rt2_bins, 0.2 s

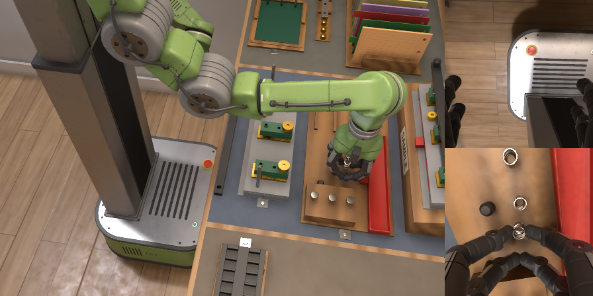R 538 -202 854, 0 0 -100, 98 -17 0, 10, tips 18 -12 146, 18 13 146, -18 7 146, -18 -5 146. L 127 179 602, 0 0 -100, 0 -100 0, 126, tips 18 74 147, 18 -74 147, -18 -74 147, -18 74 147. Base. Camera 357 -750 1692, -10 55 -83, 99 17 -1

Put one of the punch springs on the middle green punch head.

0 114 132 143 128 128 128 255 128 128 128 128 128 128 128 128 128 128 128 128 128 128 128 128 128 128 0 128 128 128 128 128 128 128 128 128 128 128 128 128 128 128
